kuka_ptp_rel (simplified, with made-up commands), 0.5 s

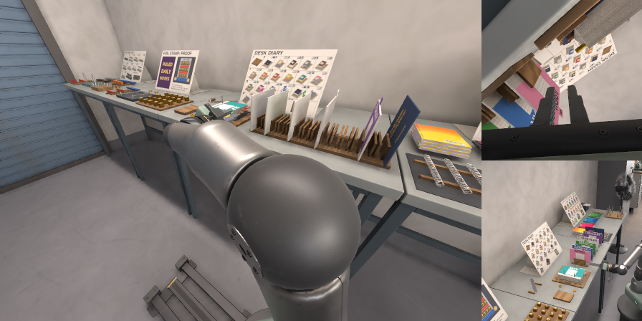R joints -69 11 -42 99 91 -69 -38, 582 84 72, 72 -69 0, 58 60 55, 16. Torso joints 75. Base. Head -9 34. Camera 20 137 255, 82 -12 -56, -15 -99 0

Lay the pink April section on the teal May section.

PTP_REL {A1 -1.90, A2 -9.50, A3 0.90, A4 9.04, A5 -6.29, A6 -4.23, A7 -26.34}
